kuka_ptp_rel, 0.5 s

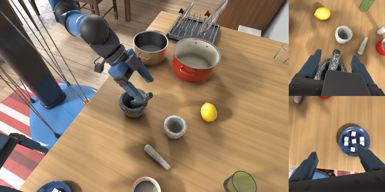R joints 13 12 104 17 -95 147, 573 -260 899, 40 22 -89, 43 -90 -2, 94. L joints -18 18 96 -22 -79 31, 649 110 929, 63 17 -76, 26 -97 0, 74. Torso joints 665. Camera 851 -164 1360, -34 47 -81, 79 61 2

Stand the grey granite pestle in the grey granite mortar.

R: PTP_REL {A1 -0.04, A2 0.04, A3 -0.06, A4 -0.03, A5 0.01, A6 0.03}
L: PTP_REL {A1 -2.36, A2 0.12, A3 11.90, A4 -1.01, A5 -11.88, A6 -2.63}
L: GRIP(93.6)
